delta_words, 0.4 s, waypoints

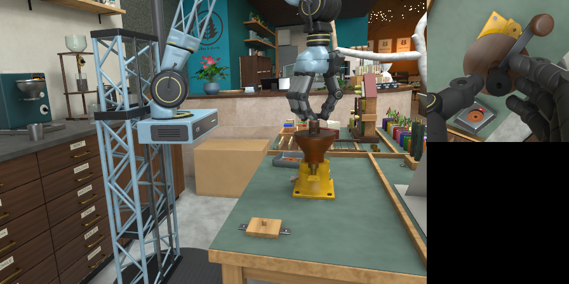R 274 123 876, -4 100 -1, -97 -4 -23, 39, tips 0 -30 176, 30 22 177, 0 32 179, -30 23 177. Camera 349, -1 21 98, 100 6 0

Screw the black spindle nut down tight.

R left 1 away 1 ccw 39 open 8t500494499i500511501m500501498r500510501
